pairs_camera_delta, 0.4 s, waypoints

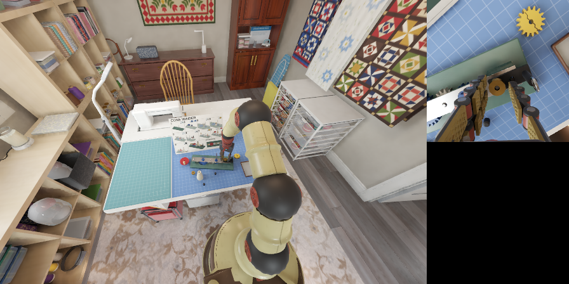R 91 123 1073, 0 64 77, 91 32 -27, 35. Camera 988, 0 -64 -77

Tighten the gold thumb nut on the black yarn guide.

position x=+0 y=+0 z=+1 rotation rx=-0.4 ry=-36.4 rz=-44.0
